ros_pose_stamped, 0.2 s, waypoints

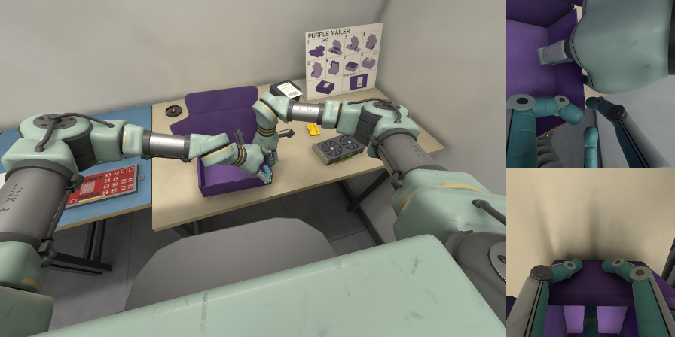R 528 -160 37, 0 0 -100, -88 48 0, 31, tips 0 -24 147, 21 17 147, -17 10 150. L 455 -154 104, 19 -68 -71, 43 -59 68, 10, tips 0 0 147, 16 -10 109, -17 -9 108. Base. Head -13 55. Camera 97 -17 628, 55 -12 -82, -22 -98 0
right_pose: {position: {x: 0.5282, y: -0.1597, z: 0.0375}, orientation: {x: 0.511, y: -0.859, z: -0.002, w: 0.002}}
right_gripper: {position: 0.0310}
right_thumb: {thumb_x: 0.0000, thumb_y: -0.0236, thumb_z: 0.1472}
right_index: {index_x: 0.0210, index_y: 0.0167, index_z: 0.1465}
right_middle: {middle_x: -0.0173, middle_y: 0.0102, middle_z: 0.1497}
left_pose: {position: {x: 0.4550, y: -0.1536, z: 0.1040}, orientation: {x: 0.893, y: 0.239, z: 0.003, w: 0.382}}
left_gripper: {position: 0.0096}
left_thumb: {thumb_x: 0.0000, thumb_y: 0.0001, thumb_z: 0.1467}
left_index: {index_x: 0.0164, index_y: -0.0098, index_z: 0.1086}
left_middle: {middle_x: -0.0167, middle_y: -0.0094, middle_z: 0.1081}
base: {forward: 0.0000, left: 0.0000, turn_left: 0.000}
head: {pan: -0.221, tilt: 0.964}

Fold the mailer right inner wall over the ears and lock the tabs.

right_pose: {position: {x: 0.5286, y: -0.1590, z: 0.0360}, orientation: {x: 0.510, y: -0.860, z: -0.001, w: 0.001}}
right_gripper: {position: 0.0163}
right_thumb: {thumb_x: 0.0000, thumb_y: -0.0223, thumb_z: 0.1467}
right_index: {index_x: 0.0169, index_y: 0.0182, index_z: 0.1458}
right_middle: {middle_x: -0.0091, middle_y: 0.0054, middle_z: 0.1462}
left_pose: {position: {x: 0.4550, y: -0.1519, z: 0.0917}, orientation: {x: 0.893, y: 0.238, z: 0.002, w: 0.382}}
left_gripper: {position: 0.0098}
left_thumb: {thumb_x: 0.0000, thumb_y: -0.0001, thumb_z: 0.1471}
left_index: {index_x: 0.0163, index_y: -0.0094, index_z: 0.1093}
left_middle: {middle_x: -0.0167, middle_y: -0.0100, middle_z: 0.1084}
head: {pan: -0.219, tilt: 0.963}
